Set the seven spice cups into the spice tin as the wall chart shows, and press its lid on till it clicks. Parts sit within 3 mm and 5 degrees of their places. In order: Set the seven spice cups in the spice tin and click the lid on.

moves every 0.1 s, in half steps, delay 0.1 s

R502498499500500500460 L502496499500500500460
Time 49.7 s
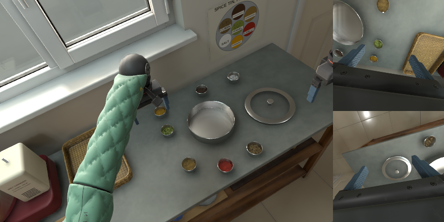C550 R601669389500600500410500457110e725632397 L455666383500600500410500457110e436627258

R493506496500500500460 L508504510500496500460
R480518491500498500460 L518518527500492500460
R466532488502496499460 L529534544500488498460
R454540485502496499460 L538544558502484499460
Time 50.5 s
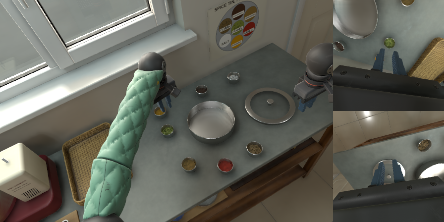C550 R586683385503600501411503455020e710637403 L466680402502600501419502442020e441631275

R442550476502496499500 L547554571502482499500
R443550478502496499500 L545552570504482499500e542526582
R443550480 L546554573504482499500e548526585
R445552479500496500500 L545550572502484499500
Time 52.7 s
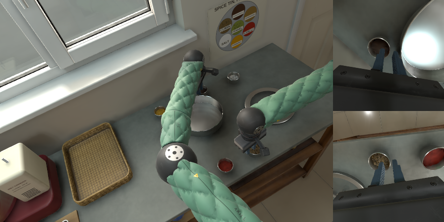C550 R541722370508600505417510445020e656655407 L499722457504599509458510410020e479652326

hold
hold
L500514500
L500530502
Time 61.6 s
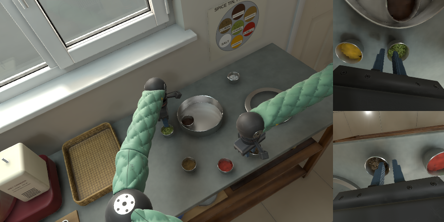C550 R541728370508600505417510445020e656658407 L456724414501600490512490401020e450648293

L503518497
L502506499
hold
hold
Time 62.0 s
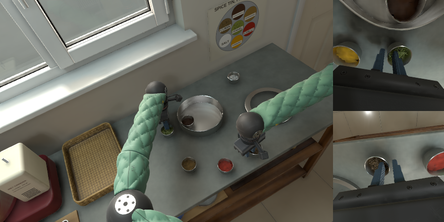C550 R541728370508600505417510445020e656657407 L456728413501600490512490401020e450649293

hold
hold
hold
hold
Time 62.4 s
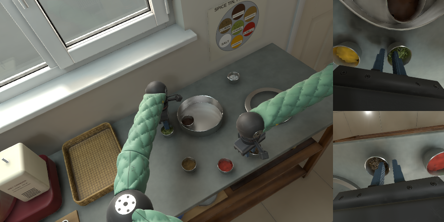C550 R541728370508600505417510445020e656657407 L456728413501600490512490401020e450649293

L502496499498500500480
hold
hold
hold
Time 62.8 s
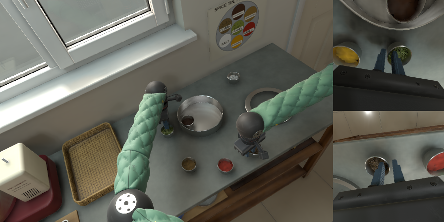C550 R541728370508600505417510445020e656657407 L456728413501599490512489401006e450649293

hold
hold
L502482499
L502456499
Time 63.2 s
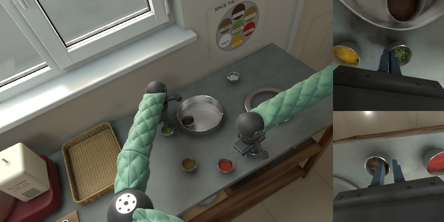C550 R541728370508600505417510445020e656657407 L456728413502599490512489401004e450649293

L510432500
L521420505
L543432516
L569460529
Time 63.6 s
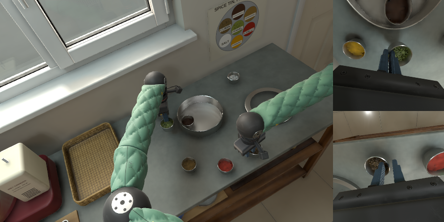C550 R541728370508600505417510445020e656657407 L459714414501599490512490401004e450644293

L590484538
L593496541
L590500538e547510562
L584500534e546506556
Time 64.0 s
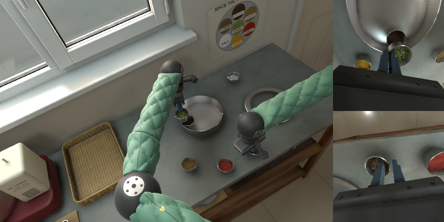C550 R541728370508600505417510445020e656657407 L478711423501599489512489401004e456643302

L575500530
L562500523
L547500517
L530498511
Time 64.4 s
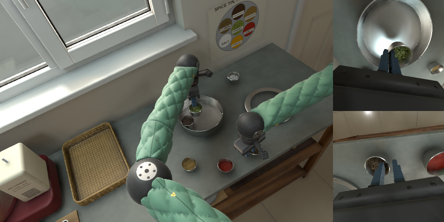C550 R541728370508600505417510445020e655658407 L492712429501599489512489401004e463642310

L519496507
L508496500
hold
L502496499
